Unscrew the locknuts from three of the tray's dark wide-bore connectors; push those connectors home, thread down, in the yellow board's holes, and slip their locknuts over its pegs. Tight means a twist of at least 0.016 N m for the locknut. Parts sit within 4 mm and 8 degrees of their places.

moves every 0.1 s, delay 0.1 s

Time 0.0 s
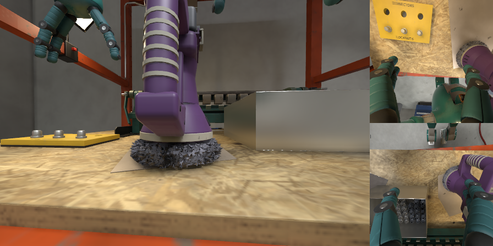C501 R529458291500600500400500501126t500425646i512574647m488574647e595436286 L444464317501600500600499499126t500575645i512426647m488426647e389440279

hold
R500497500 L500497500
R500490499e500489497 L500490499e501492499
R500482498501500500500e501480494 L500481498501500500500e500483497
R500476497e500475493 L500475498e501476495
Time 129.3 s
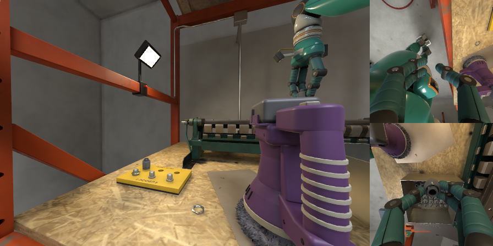C501 R588479342500600500523500597020t500481645i512521646m488516646e598448271 L463481263515599493555498584016t500517645i512484647m488484646e387448259

B505537510
B505538510
B505538511
B505539511
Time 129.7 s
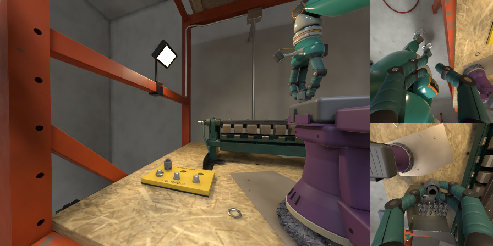C501 R588479342500600500523500597020t500481645i512521646m488516646e598448271 L463481263515599493555498584016t500517645i512484647m488484646e387448259

B505539510
B504539510
B504538511
B505538511
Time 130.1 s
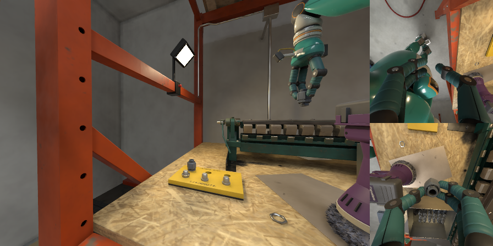C501 R588479342500600500523500597020t500481645i512521646m488516646e598448271 L463481263515599493555498584016t500517645i512484647m488484646e387448259

B505537510
B504535509
B504534509
B504533509
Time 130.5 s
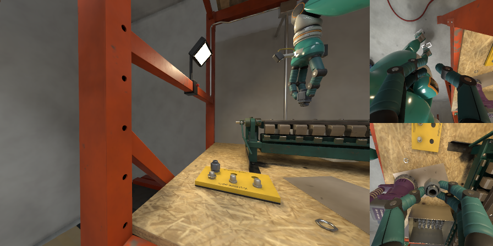C501 R588479342501600500523500597020t500481645i512521646m488516646e596448272 L463481263515599493555498584016t500517645i512484647m488484646e384448258

B504532509
B504530508
B504528507
B503526507
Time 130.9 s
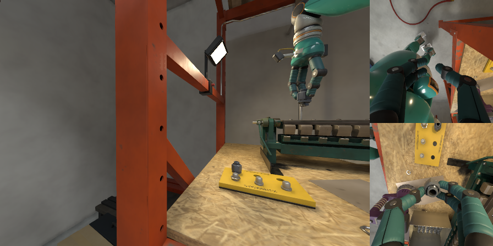C501 R588479342501600500523500597020t500481645i512521646m488516646e598448271 L463481263515599493555498584016t500517645i512484647m488484646e386448258

B503523507
B503521506
B502518505
B502516504
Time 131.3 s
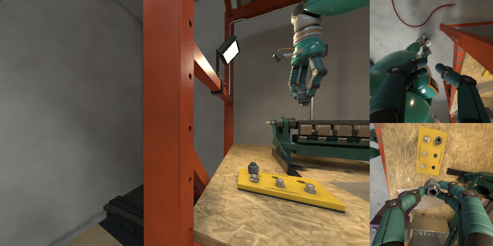C501 R588479342501600500523499597020t500481645i512521646m488516646e597448272 L463481263515599493555497584016t500517645i512484647m488484646e386448258

B502513503
B501510503
B501507502
B500504501
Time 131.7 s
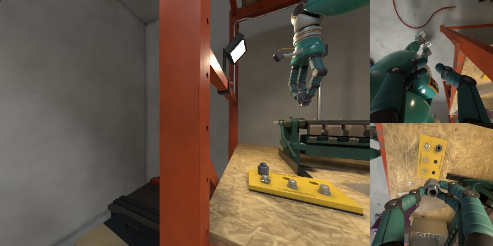C501 R588479342501600500523500597020t500481645i512521646m488516646e596448272 L463481263515599493555498584016t500517645i512484647m488484646e385448258

hold
hold
hold
hold
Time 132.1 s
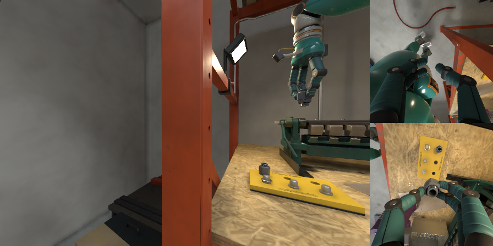C501 R588479342500600500523499597020t500481645i512521646m488516646e596448272 L463481263515599493555498584016t500517645i512484647m488484646e384448259

hold
hold
hold
R499507501500498500500
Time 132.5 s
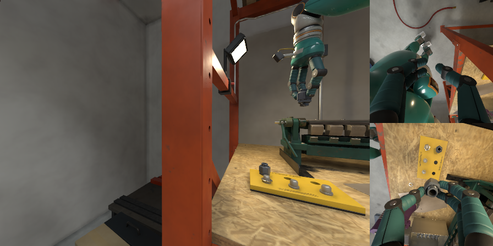C501 R588479342500600500523500597020t500481645i512521646m488516646e596448272 L463481263515599493555498584016t500517645i512484647m488484646e384448258

R498516503500495500500
R498527506500492500500
R497537508501488500500
R495548509501485500500
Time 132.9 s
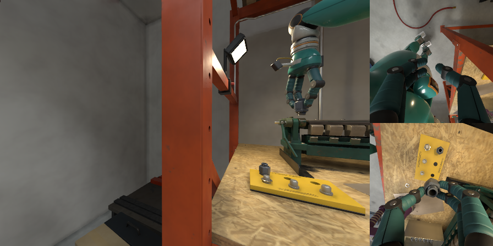C501 R587488344501600501514499599020t500481645i512521646m488516646e597452273 L463481263515599493555498584016t500517645i512484647m488484646e384448258

R494554510500483500500
R494556511500483500500e502524505
R494553510501485500500
R495547508501488500500t500518492i500480492m500491497
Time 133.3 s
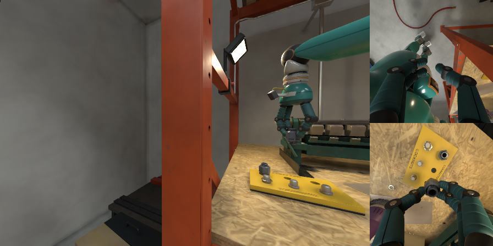C501 R585512348500600501489499599020t500481645i512521646m488516646e600462274 L463481263515599493555498584016t500517645i512484647m488484646e384448258

R497540505501492501500t500517493i500481493m500492498
R499533503500495501500t500516493i500482493m500493498
R500526501500498500500
R500519500
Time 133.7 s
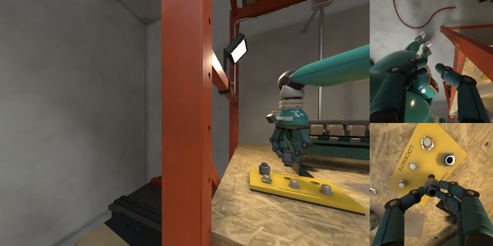C501 R583529350500600501478499597020t500481645i512521646m488516646e600471276 L463481263515599493555498584016t500517645i512484647m488484646e384448259

R500513500
R500508500
R500504500
R500501500
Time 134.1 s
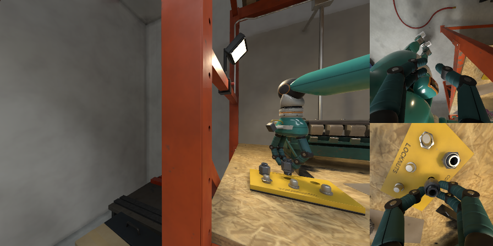C501 R583534350500600502478498598020t500481645i512521646m488516646e600475276 L463481263515599493555498584016t500517645i512484647m488484646e384448259

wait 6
R500501500
R501503500500500499500
R501505499
R501505499
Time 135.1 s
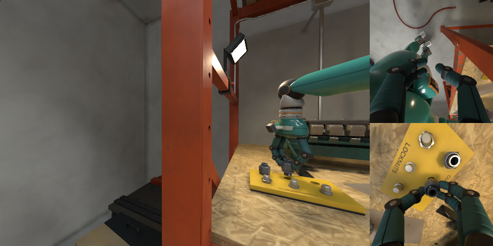C501 R584535350500600502478498598020t500481645i512521646m488516646e600475276 L463481263515599493555498584016t500517645i512484647m488484646e384448259

R501505500
R501505500
R500505500
R500505500
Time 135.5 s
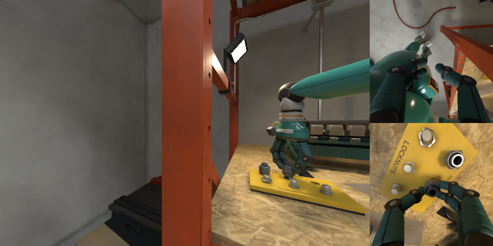C501 R584537350501600502478499598020t500481645i512521646m488516646e601476276 L463481263515599493555498584016t500517645i512484647m488484646e384448259

R500507500t500517493i500481493m500492497
R500500500t500520491i500478492m500488496
Rt500521491i500477491
hold
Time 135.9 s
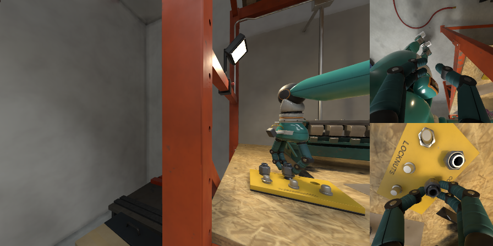C501 R584537350501600502478498598020t500482644i512521646m488516646e601477276 L463481263515599493555498584016t500517645i512484647m488484646e384448259

hold
hold
hold
Rt500519491i500478491m500489496
